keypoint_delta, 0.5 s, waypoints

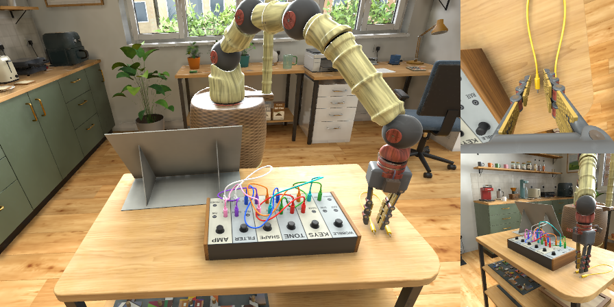R 401 545 579, -1 100 1, 97 1 -25, 26. Base. Camera 576, -2 48 88, 100 4 0

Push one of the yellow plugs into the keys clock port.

R500514501501500500501500500 B500500500
